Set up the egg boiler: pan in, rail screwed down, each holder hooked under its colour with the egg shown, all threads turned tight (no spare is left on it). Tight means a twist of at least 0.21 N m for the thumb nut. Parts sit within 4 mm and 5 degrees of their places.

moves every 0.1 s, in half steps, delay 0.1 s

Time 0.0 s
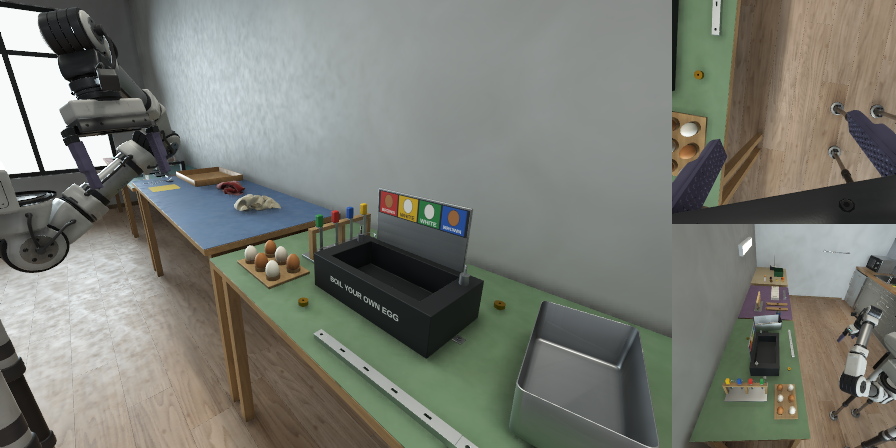C520 R411526387524597494452507413110e380515467

hold
R500496500
R500484500e500484500
R500468500e500466500
R498454499e500454500
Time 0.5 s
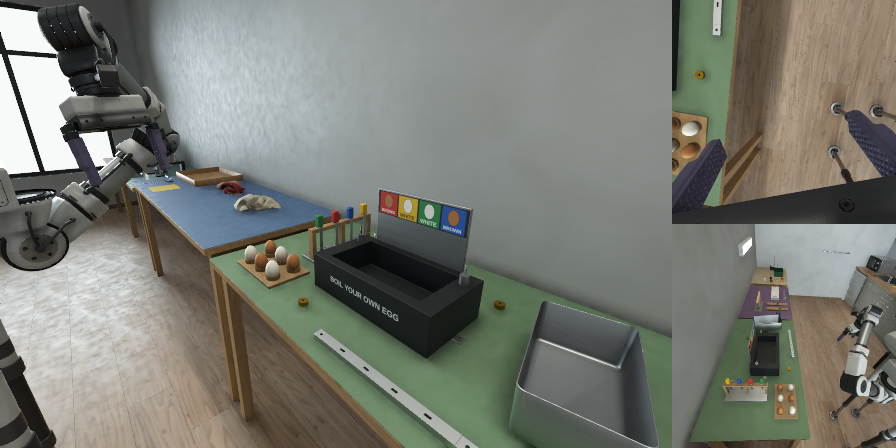C520 R411522387524597494452507413110e380511466

R500446500e498450496
R500450500e500454497
R500454500e501456498
R500458500e500456500
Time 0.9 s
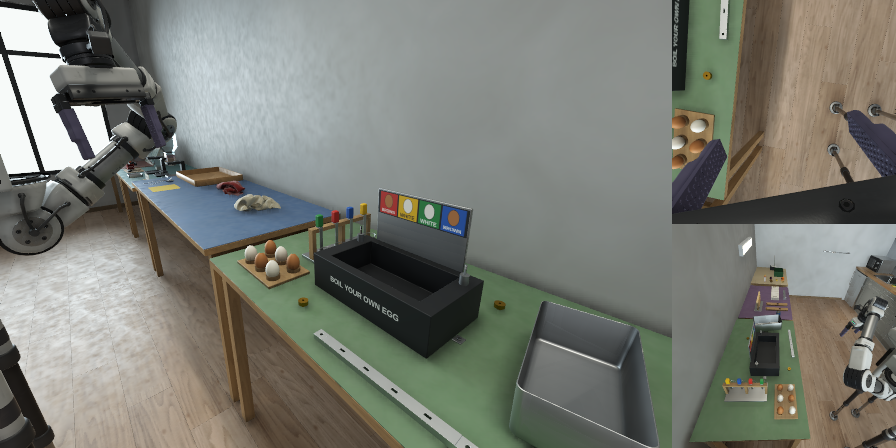C520 R411513387524597494452507413110e380504466

R500456500e500456500
R500458500e500456500
R500460500e502458501
R500472500e502464504
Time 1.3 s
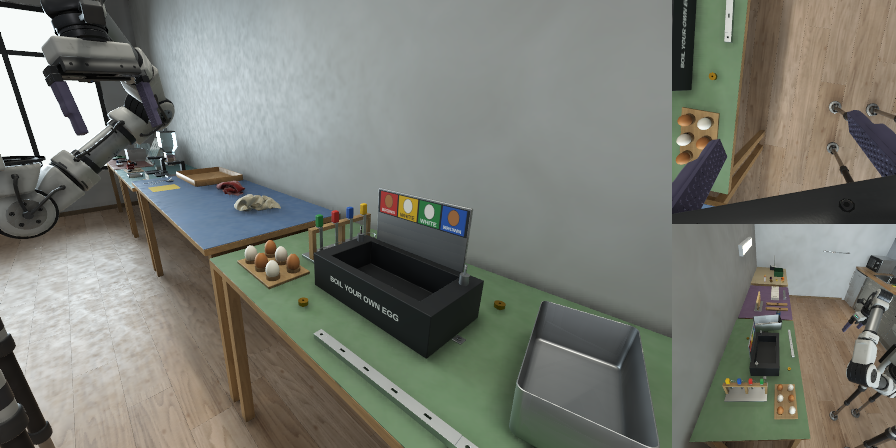C520 R411503387524597494452507413110e380492466

hold
R500498500
hold
hold
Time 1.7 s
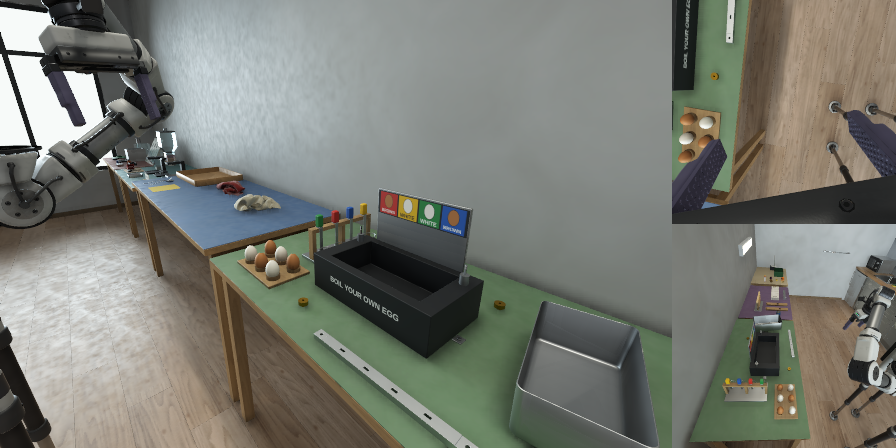C520 R411502387524597494452507413110e380490467

hold
hold
B500498500
B500495499
B500492499
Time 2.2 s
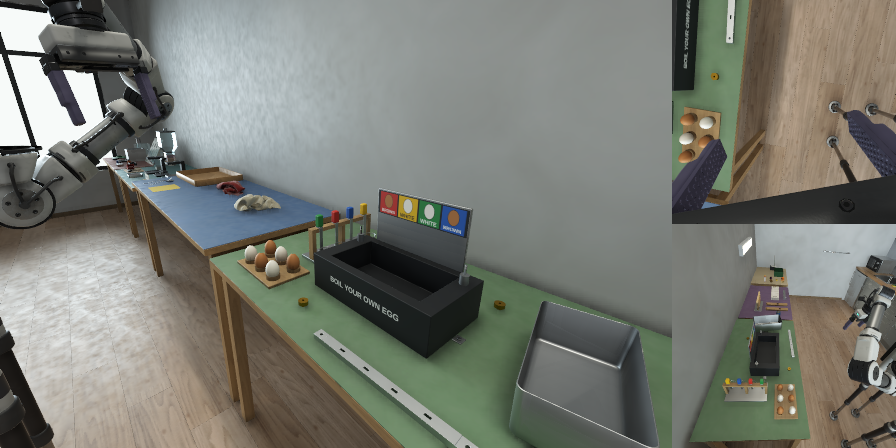C520 R411501386524597494452507413110e381490466

B501489499
B501485498
B501481498
B501478497
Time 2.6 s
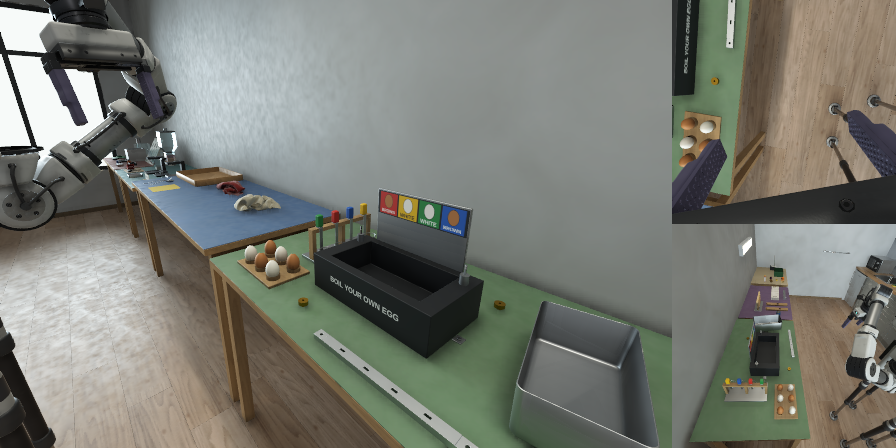C520 R415501383524597494451507413110e386490462

R501500498 B501476497
B501473496
B502470496
B502467496
